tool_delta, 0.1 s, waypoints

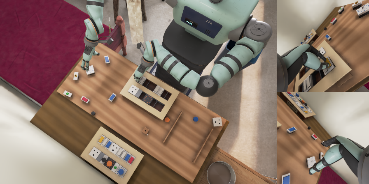R -230 934 392, 0 100 0, -55 0 -83, 81, tips 13 -10 103, 18 89 104, 3 90 105. L 3 1009 340, 0 100 0, 55 0 84, 3, tips 13 -28 105, 13 -50 106, 5 -37 63. Base. Camera 1107, 0 97 24, 100 0 0

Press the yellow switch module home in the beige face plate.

R500500500500500500500t500500500i500500500 L499501513500501500499t500499499i500500500m500500500 B500500500
